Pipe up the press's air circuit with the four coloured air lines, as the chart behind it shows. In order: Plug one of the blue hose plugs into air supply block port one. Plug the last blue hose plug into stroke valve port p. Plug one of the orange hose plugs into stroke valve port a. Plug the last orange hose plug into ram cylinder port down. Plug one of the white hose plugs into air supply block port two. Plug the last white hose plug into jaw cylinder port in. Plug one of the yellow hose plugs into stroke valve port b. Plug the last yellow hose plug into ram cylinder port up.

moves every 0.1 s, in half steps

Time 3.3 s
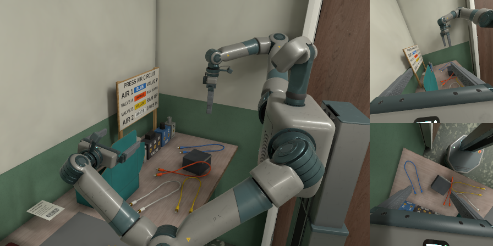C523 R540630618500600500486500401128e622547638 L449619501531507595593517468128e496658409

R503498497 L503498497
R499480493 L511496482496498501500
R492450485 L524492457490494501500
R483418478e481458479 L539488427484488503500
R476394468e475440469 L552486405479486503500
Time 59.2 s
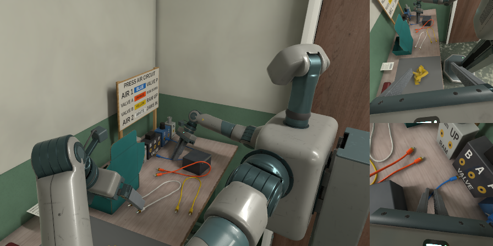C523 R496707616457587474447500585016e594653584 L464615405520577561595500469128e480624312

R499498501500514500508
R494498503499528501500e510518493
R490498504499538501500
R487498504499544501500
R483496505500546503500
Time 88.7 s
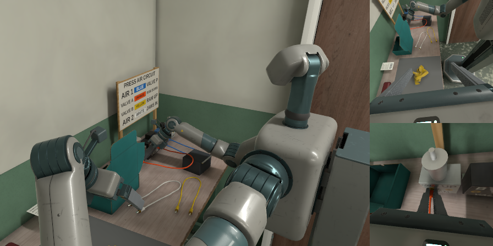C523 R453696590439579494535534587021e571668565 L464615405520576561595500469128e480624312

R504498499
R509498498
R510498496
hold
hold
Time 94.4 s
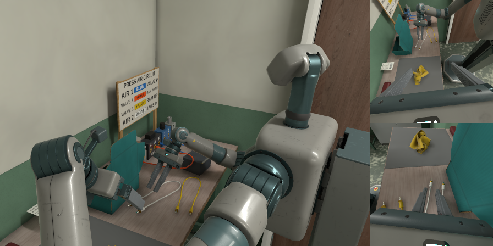C523 R475690520458575448422500563029e580676560 L464615405520576561595500469128e480623312

R502512496
hold
hold
hold
R490512482
R475526466500502500500
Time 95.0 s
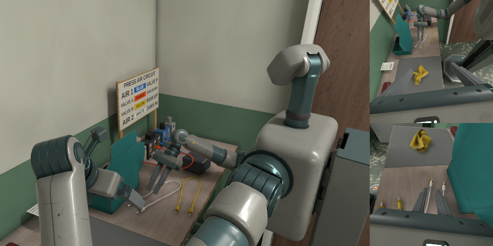C523 R474693518458574448422500562029e580677560 L464615405520577561595500469128e480623312

R464542451499504499500e468522456
R464548451
R470548457501504499500
R478546466
R484538476
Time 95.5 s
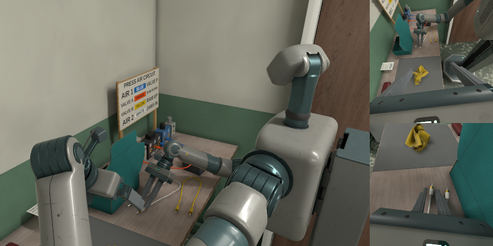C523 R467703508458575449423500564029e575681551 L464615405520576561595500469128e480623312

R491530487
R496518493
hold
hold
R501498501499500501472
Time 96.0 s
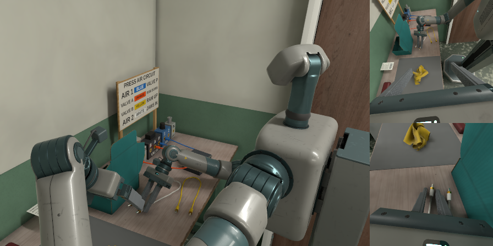C523 R466707507458575449423500564029e575682549 L464615405520576561595500469128e480623312

hold
hold
R503498500
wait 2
R503476500
R503452500
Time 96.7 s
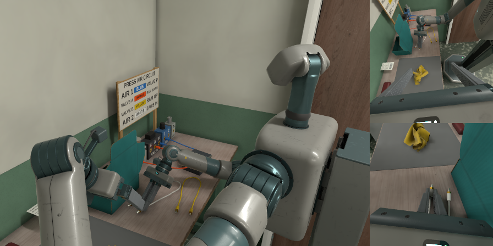C523 R465705507457574449423500564012e575682549 L464615405520576561595500469128e480623312

R503424503e475480514
R504406504500500500500e468474518
R504390507500506500500e465468521
R505378512501512499500e463464525
R505374517500522500500e465462524
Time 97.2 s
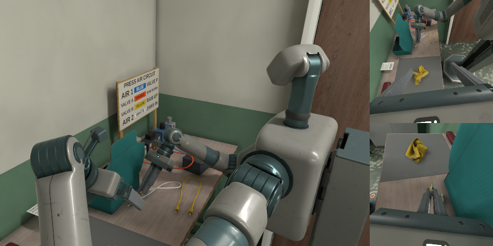C523 R466683509455575451426500568012e569677553 L464615405520576561595500469128e480623312

R507374520500528500500e463462522
R507374526500532500500e463458522
R511374530500532500500e458454522
R512376535500534500500e464436541
R516378539500534500500e470418559
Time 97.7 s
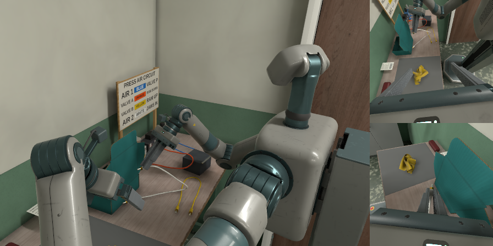C523 R467656515445575464445500584012e562667559 L464615405520576561595500469128e480623312

R519380545501534499500e482398578
R523382549499532499500e491386583
R525386555499532499500e501382582
R528394561500532500500e513380580
R531406564500530500500e523390571
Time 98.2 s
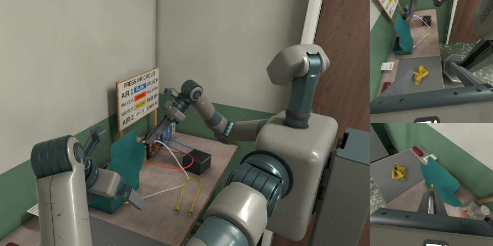C523 R472632526438575479468500595012e560644576 L464615405520576561595500469128e480623312

R531418564500528500500e535398566
R531434561500524500500e533420548
R528450555500520500500
R522470537
R512484519500506500500
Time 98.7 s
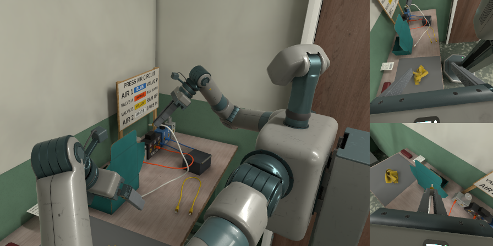C523 R477620537435575488482500598012e566628587 L464615405520576561595500469128e480624312

hold
hold
hold
hold
hold
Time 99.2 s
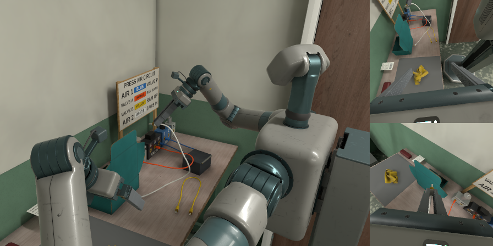C523 R477620538435575489483500599012e566627587 L464615405520576561595500469128e480624312

hold
hold
hold
hold
hold
hold
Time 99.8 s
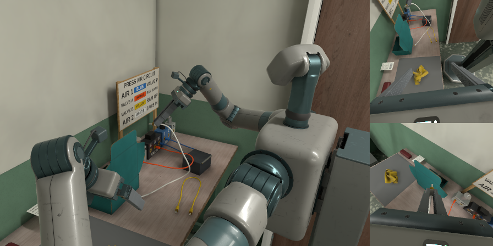C523 R477620538435575489483500599012e566627587 L464615405520576561595500469128e480624312

hold
hold
hold
hold
hold
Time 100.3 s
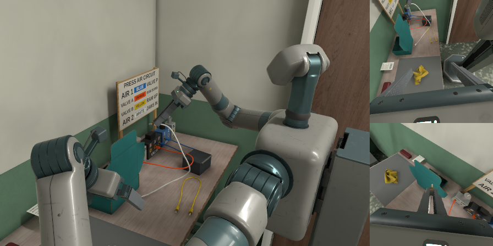C523 R477620538435575489483500599012e566627587 L464615405520576561595500469128e480624312

R501470501500502500500e499460511
R501438504500506500500e492430515
R500402508500510500500e486392518
R501384513500512500500e485382513
R500372518500512500500e496366514
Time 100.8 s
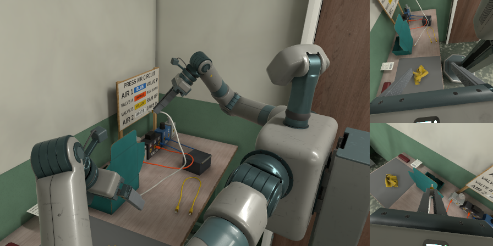C523 R476604539435576493489500599012e565612590 L464615405520576561595500469128e480624312

R504368526500512500500e502368509 Le499498501
R507368534500512500500e514370506
R512372546500512500500e521380503
R515378562500514500500e528396502
R520388576499514501500e544404504
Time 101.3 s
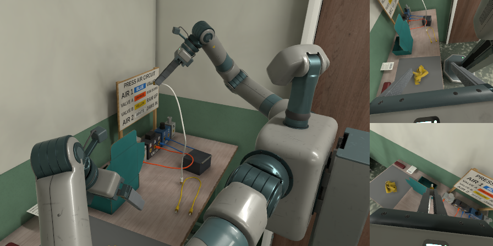C523 R477577549435576499498500600012e568584591 L464615405520576561595500469128e480624312

R526406592500514503500e552428507
R532422608501514501500
R536444621501514501500
R538462630500514500500
R540476631500514500500
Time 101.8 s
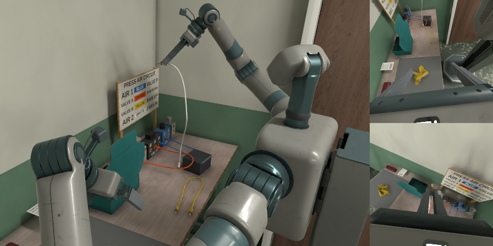C523 R483563573435576505508500600012e579574593 L464615405520576561595500469128e480624312

R541484633500514500500
R543488631501514501500
R543492631503514500500
R544494633503514500500
R544498633501514499500
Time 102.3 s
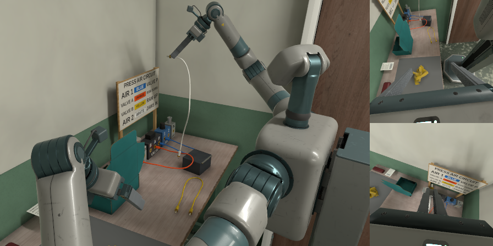C523 R491561602436576511518500598012e589574596 L464615405520576561595500469128e480624312

R545500631500514500500
R545502631501514501500
R547506630501514501500
R548508629503514500500
R551512629501514499500
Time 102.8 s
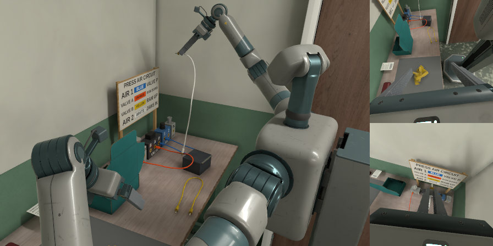C523 R501562631437576517527501596012e595574597 L464615405520576561595500469128e480624312

R551512626501514499500
R550514619501514499500
R549514612503514500500
R544514600503512500500
R541512587503510500500
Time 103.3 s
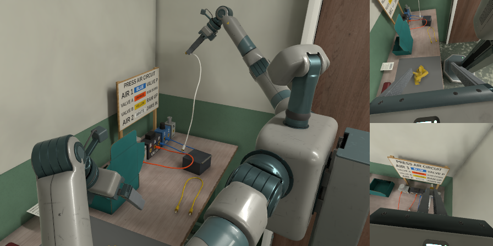C523 R510566656439576523535500594012e597572597 L464615405520577561595500469128e480624312

R533510570501508501500
R525506555501508501500
R517504533
hold
R504498502501502499500
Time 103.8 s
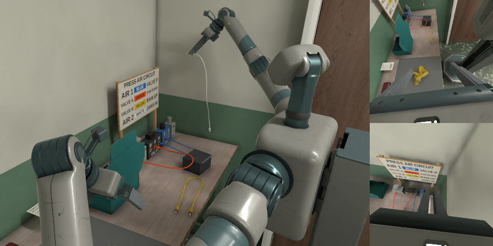C523 R514567665440576525539500592012e596570596 L464615405520577561595500469128e480624312

hold
R501498499
hold
hold
hold
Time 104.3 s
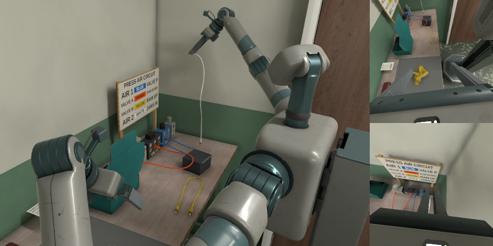C523 R514567665440576526540500592012e595570596 L464615405520577561595500469128e480624312

hold
hold
hold
hold
hold
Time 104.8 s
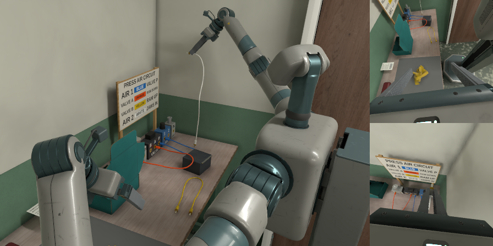C523 R514567665440576526540500592012e595570596 L464615405520577561595500469128e480624312

hold
hold
hold
hold
hold
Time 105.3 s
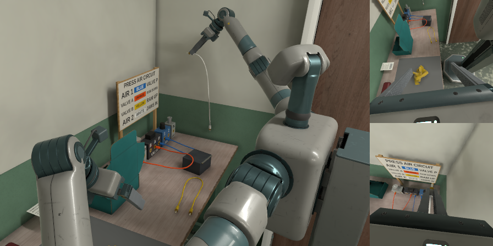C523 R514567665440576526540500592012e595570596 L464615405520577561595500469128e480624312

hold
hold
R503498497
hold
hold
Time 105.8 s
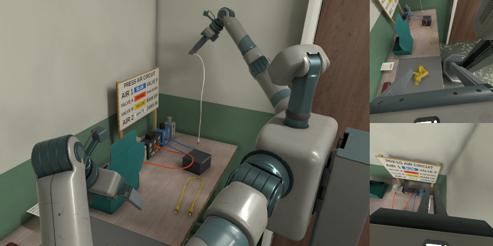C523 R514567665440576526540500592012e595570596 L464615405520577561595500469128e480624312

hold
hold
hold
hold
hold
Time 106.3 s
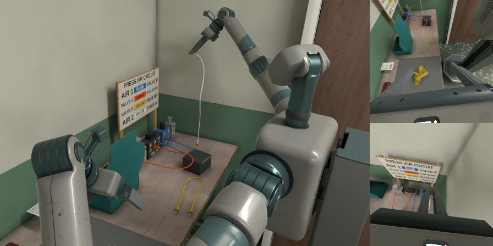C523 R514567665440576526540500592012e595570596 L464615405520577561595500469128e480624312

hold
hold
hold
hold
hold
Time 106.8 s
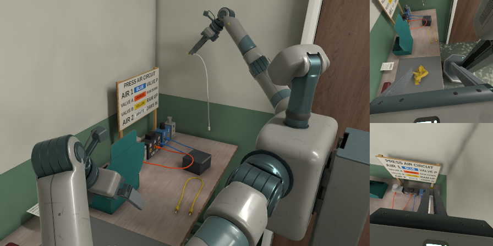C523 R514567665440576526540500592012e595570596 L464615405520577561595500469128e480624312

hold
hold
hold
hold
hold
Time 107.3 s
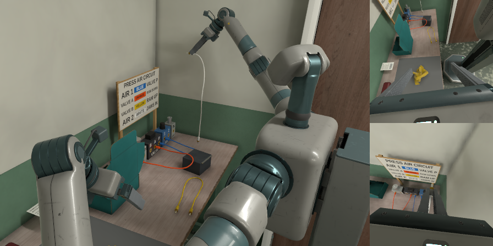C523 R514567665440576526540500592012e595570596 L464615405520577561595500469128e480624312

hold
hold
hold
hold
hold
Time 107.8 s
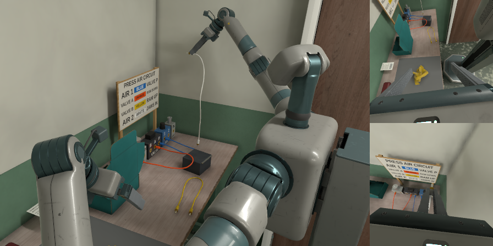C523 R514567665440576526540500592012e595570596 L464615405520577561595500469128e480624312

hold
hold
hold
hold
hold
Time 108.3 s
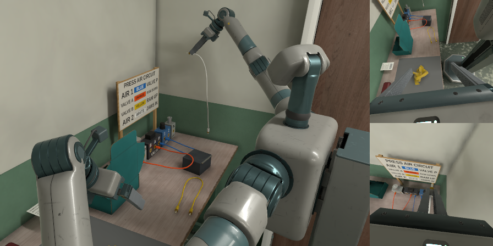C523 R514567665440576526540500592012e595570596 L464615405520577561595500469128e480624312

hold
hold
hold
hold
hold
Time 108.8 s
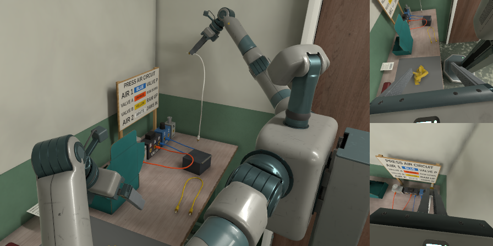C523 R514567665440576526540500592012e595570596 L464615405520577561595500469128e480624312

hold
hold
hold
hold
hold
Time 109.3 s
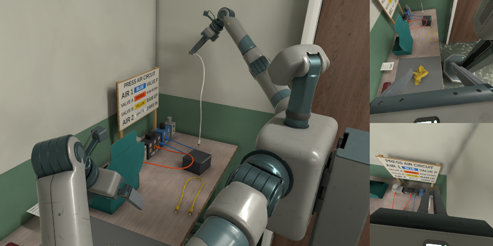C523 R514567665440576526540500592012e595570596 L464615405520577561595500469128e480624312

hold
hold
hold
hold
hold
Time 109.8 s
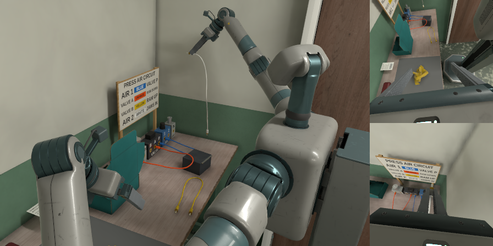C523 R514567665440576526540500592012e595570596 L464615405520577561595500469128e480624312

hold
hold
hold
hold
hold
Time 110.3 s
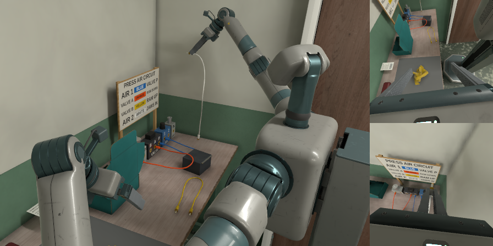C523 R514567665440576526540500592012e595570596 L464615405520577561595500469128e480624312

hold
hold
hold
hold
hold
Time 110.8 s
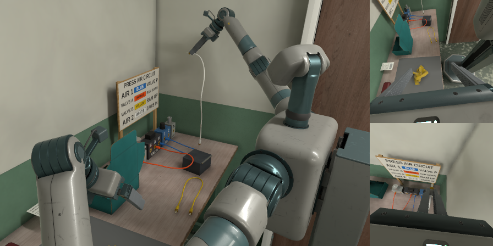C523 R514567665440576526540500592012e595570596 L464615405520577561595500469128e480624312

hold
hold
hold
hold
hold
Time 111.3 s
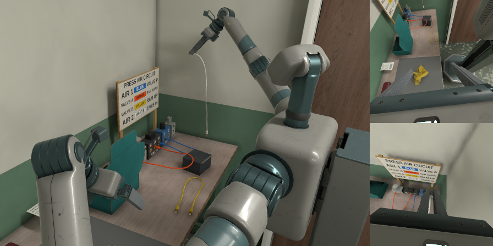C523 R514567665440576526540500592012e595570596 L464615405520577561595500469128e480624312

hold
hold
hold
hold
hold
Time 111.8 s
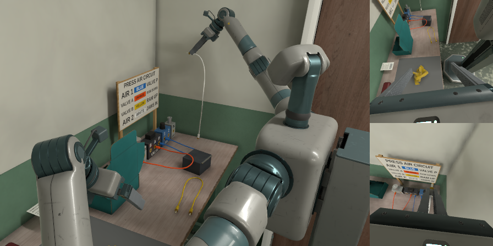C523 R514567665440576526540500592012e595570596 L464615405520577561595500469128e480624312

hold
hold
hold
hold
hold
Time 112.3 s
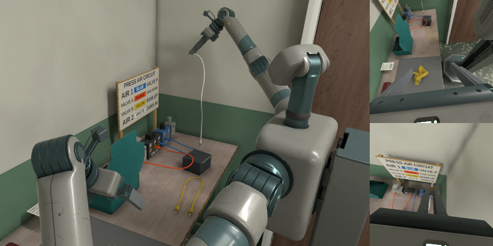C523 R514567665440576526540500592012e595570596 L464615405520577561595500469128e480624312

hold
hold
hold
hold
hold
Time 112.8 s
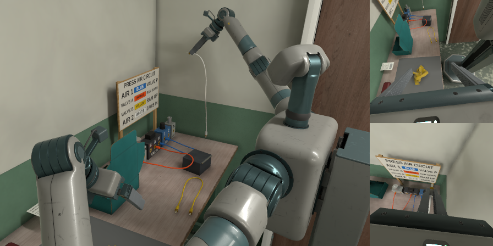C523 R514567665440576526540500592012e595570596 L464615405520577561595500469128e480624312

hold
hold
hold
hold
hold
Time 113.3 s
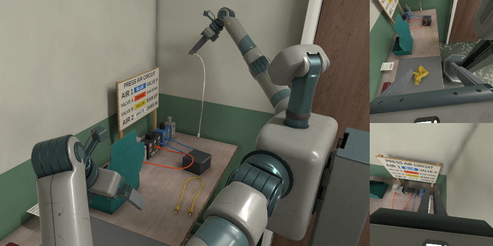C523 R514567665440576526540500592012e595570596 L464615405520577561595500469128e480624312

hold
hold
hold
hold
hold
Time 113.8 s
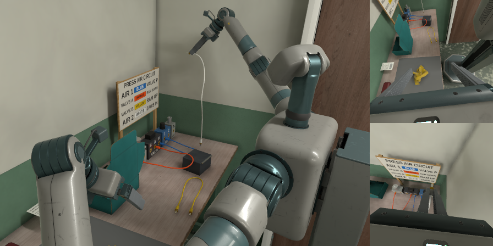C523 R514567665440576526540500592012e595570596 L464615405520577561595500469128e480624312

hold
hold
hold
hold
hold
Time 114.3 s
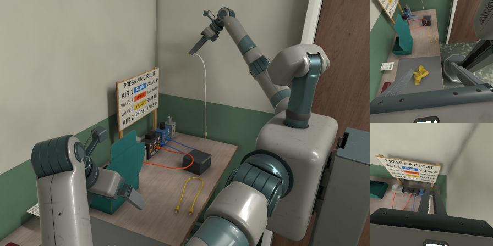C523 R514567665440576526540500592012e595570596 L464615405520577561595500469128e480624312

hold
hold
hold
hold
hold
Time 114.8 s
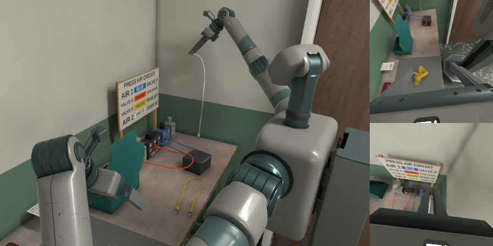C523 R514567665440576526540500592012e595570596 L464615405520577561595500469128e480624312

hold
hold
hold
hold
hold
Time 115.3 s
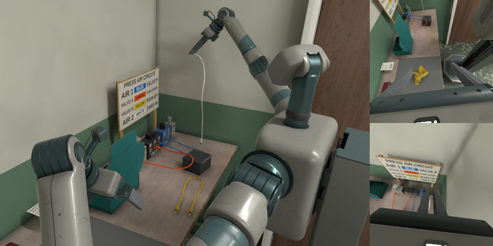C523 R514567665440576526540500592012e595570596 L464615405520577561595500469128e480624312

hold
hold
hold
hold
hold
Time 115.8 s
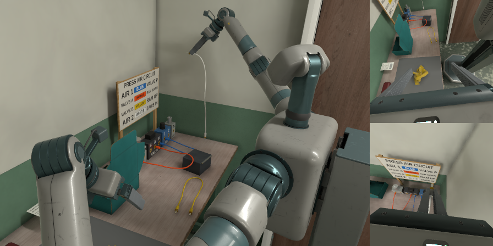C523 R514567665440576526540500592012e595570596 L464615405520577561595500469128e480624312

hold
hold
hold
hold
hold
